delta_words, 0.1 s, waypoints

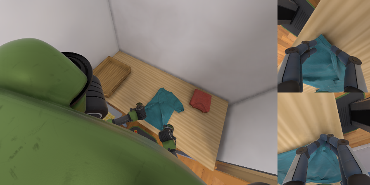R 225 903 77, -3 100 2, -76 -1 -65, 0, tips 0 -5 145, 12 -1 144, -12 6 148. L 8 878 242, 0 100 0, -7 0 100, 36, tips 0 27 146, 12 -26 146, -12 -26 147. Base. Camera 924, 0 89 45, 100 0 0

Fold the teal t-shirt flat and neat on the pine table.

R right 0 open 1t500523486i500488493m500478489 L left 7 up 1 away 2 ccw 10 close 1t500500500i500500500m500500500 B499501500
